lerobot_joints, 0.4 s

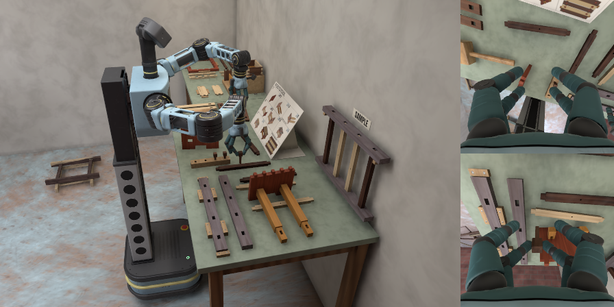R joints 104 56 -105 122 -90 91 -120, 403 -223 182, 1 -17 -99, 100 9 0, 52, tips 18 -34 131, 19 34 131, -19 14 129, -19 -15 130. L joints 110 24 -95 90 -73 100 -7, 459 79 292, -3 12 -99, 28 -95 -12, 42, tips 19 29 131, 19 -29 131, -19 -29 131, -19 29 131. Torso joints 712. Base. Camera 115 -1537 1010, 16 83 -53, 98 -19 0
{"right_j1.pos": 103.9, "right_j2.pos": 55.7, "right_j3.pos": -105.0, "right_j4.pos": 122.0, "right_j5.pos": -90.0, "right_j6.pos": 91.3, "right_j7.pos": -119.9, "right_grip.pos": 46, "right_thumb_x.pos": 18.5, "right_thumb_y.pos": -34.2, "right_thumb_z.pos": 131.0, "right_index_x.pos": 18.6, "right_index_y.pos": 33.8, "right_index_z.pos": 130.9, "right_middle_x.pos": -18.6, "right_middle_y.pos": 14.0, "right_middle_z.pos": 129.3, "right_ring_x.pos": -18.6, "right_ring_y.pos": -14.8, "right_ring_z.pos": 129.8, "left_j1.pos": 110.0, "left_j2.pos": 23.8, "left_j3.pos": -95.1, "left_j4.pos": 90.5, "left_j5.pos": -72.8, "left_j6.pos": 99.9, "left_j7.pos": -7.4, "left_grip.pos": 37, "left_thumb_x.pos": 18.6, "left_thumb_y.pos": 29.1, "left_thumb_z.pos": 131.3, "left_index_x.pos": 18.6, "left_index_y.pos": -28.9, "left_index_z.pos": 130.7, "left_middle_x.pos": -18.6, "left_middle_y.pos": -29.0, "left_middle_z.pos": 131.2, "left_ring_x.pos": -18.6, "left_ring_y.pos": 28.8, "left_ring_z.pos": 130.8, "t1.pos": 711.8, "forward.pos": 0.0, "left.pos": 0.0, "turn_left.pos": 0.0}

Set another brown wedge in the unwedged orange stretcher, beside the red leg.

{"right_j1.pos": 100.8, "right_j2.pos": 61.0, "right_j3.pos": -108.8, "right_j4.pos": 107.7, "right_j5.pos": -95.8, "right_j6.pos": 86.1, "right_j7.pos": -139.2, "right_grip.pos": 47, "right_thumb_x.pos": 18.5, "right_thumb_y.pos": -34.4, "right_thumb_z.pos": 131.0, "right_index_x.pos": 18.6, "right_index_y.pos": 34.1, "right_index_z.pos": 131.0, "right_middle_x.pos": -18.6, "right_middle_y.pos": -1.8, "right_middle_z.pos": 122.4, "right_ring_x.pos": -18.6, "right_ring_y.pos": 0.8, "right_ring_z.pos": 123.0, "left_j1.pos": 109.9, "left_j2.pos": 23.8, "left_j3.pos": -95.2, "left_j4.pos": 90.6, "left_j5.pos": -72.9, "left_j6.pos": 99.7, "left_j7.pos": -7.3, "left_grip.pos": 38, "left_thumb_x.pos": 18.6, "left_thumb_y.pos": 29.0, "left_thumb_z.pos": 131.3, "left_index_x.pos": 18.6, "left_index_y.pos": -28.9, "left_index_z.pos": 130.8, "left_middle_x.pos": -18.6, "left_middle_y.pos": -29.3, "left_middle_z.pos": 131.2, "left_ring_x.pos": -18.6, "left_ring_y.pos": 29.1, "left_ring_z.pos": 130.7, "t1.pos": 713.8, "forward.pos": 0.0, "left.pos": -0.1, "turn_left.pos": 0.0}
